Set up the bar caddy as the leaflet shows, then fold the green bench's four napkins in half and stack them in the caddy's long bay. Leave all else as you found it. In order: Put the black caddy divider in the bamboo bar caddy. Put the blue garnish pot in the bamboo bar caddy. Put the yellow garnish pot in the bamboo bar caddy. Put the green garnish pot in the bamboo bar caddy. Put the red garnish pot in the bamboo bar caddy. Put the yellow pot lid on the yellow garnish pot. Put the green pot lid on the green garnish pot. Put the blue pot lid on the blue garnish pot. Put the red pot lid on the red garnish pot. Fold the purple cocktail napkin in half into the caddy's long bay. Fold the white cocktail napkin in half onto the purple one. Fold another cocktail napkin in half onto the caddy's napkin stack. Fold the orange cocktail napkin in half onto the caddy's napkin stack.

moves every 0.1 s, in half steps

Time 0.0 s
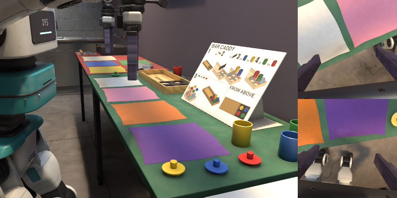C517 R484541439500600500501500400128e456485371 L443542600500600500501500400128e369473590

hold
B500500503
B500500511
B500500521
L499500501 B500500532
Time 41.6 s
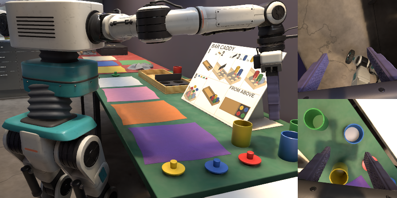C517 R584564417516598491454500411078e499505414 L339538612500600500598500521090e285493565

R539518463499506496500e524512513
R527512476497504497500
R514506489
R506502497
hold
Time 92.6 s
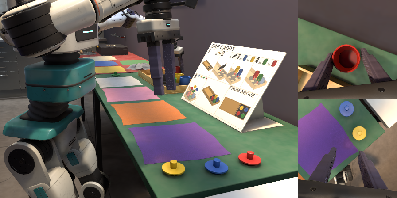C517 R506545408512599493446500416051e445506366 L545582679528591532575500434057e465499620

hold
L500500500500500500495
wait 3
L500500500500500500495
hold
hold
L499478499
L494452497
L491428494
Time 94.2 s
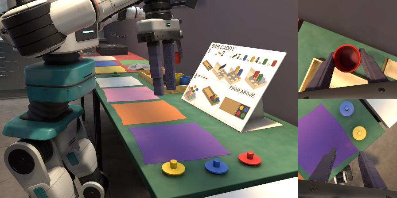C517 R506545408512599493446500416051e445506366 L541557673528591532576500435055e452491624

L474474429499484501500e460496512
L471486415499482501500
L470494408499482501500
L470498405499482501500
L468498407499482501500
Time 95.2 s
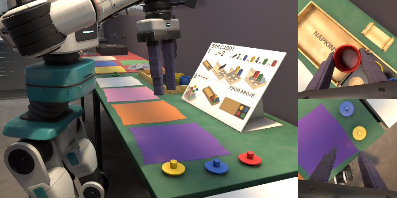C517 R506545408512599493446500416051e445506366 L525551625516590540593500464055e444485625

L471502407496482501500e528454474
L473510414497482500500e532462473
L480530432499486501500e532476479
L487550453
L493564476497498500500
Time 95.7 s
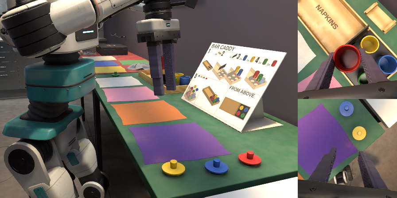C517 R506545408512599493446500416051e445506366 L519557605510590542597500477055e453476619

L499566493
L500554497
L500538497499500501500
L500520500
hold
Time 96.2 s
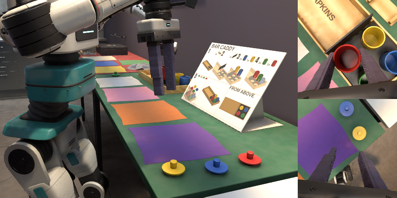C517 R506545408512599493446500416051e445506366 L519570604509591541597500477055e457479618

hold
hold
L501504499
L503510500
L504514501
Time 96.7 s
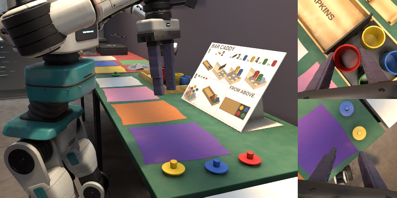C517 R506545408512599493446500416051e445506366 L519571604509591541597500477055e458479618

L501518501
L500520500
L500522500
L500522500
L500522500
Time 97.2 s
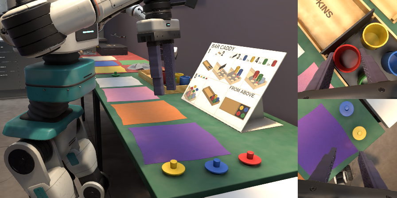C517 R506545408512599493446500416051e445506366 L519577605509591541597500477055e460480617

L500520500
L500516500
L501512499
L500508500
hold
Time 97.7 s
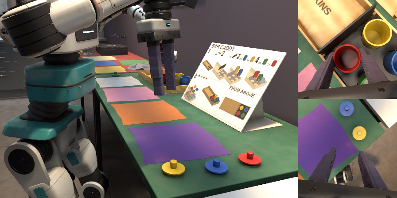C517 R506545408512599493446500416051e445506366 L519581604509591541597500477055e462481617

hold
L500500500500500500510
L500500500500500500509
hold
hold
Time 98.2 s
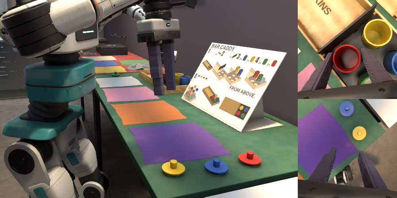C517 R506545408512599493446500416051e445506366 L519581605510591541597500477064e462482617

hold
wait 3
R500506497 L499478496
R500512494500498500497e491496494 L497452492e492494500
R500516492499496499500 L491430492e472482506
R501518490 L484420496
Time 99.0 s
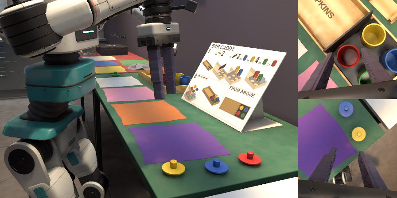C517 R506547406512599492447500415051e443506366 L518571603510591541597500477064e458479618

R503522489499496499500 L475420506
R503520489 L468430516499500501496
R500516492500498500500 L465460524496498501500e448546536
R500512494501498499500 L468486530496498501500e456566536
R501512496 L472500531494498503500e459548524
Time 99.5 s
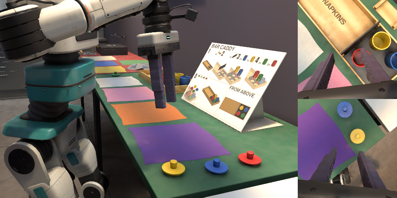C517 R506552404513599493450501414048e441508364 L510557608510592538597499477061e443487626

R503510494499498499500 L472500528496500504496e460504509
R501512493 L462502536494500503500e439454496
R501516490499498499500 L451504550492498503500e421430486
R501518490499496499497 L440506561489498503497
R501520490 L437508567486498503500
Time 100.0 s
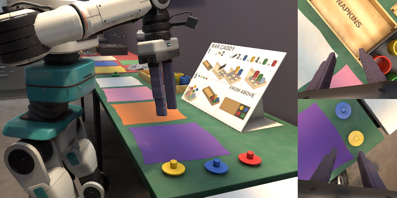C517 R507557402515599492452500412048e439509363 L497558621507595529597500477054e425477624

R501522490499496499500 L434508570486498503497
R503522489499496499500 L430508571487498504500
R503522489500496497500 L430508571487498504497
R501524487 L431508570486498503500
R501522487499496499500 L433508571486498503497
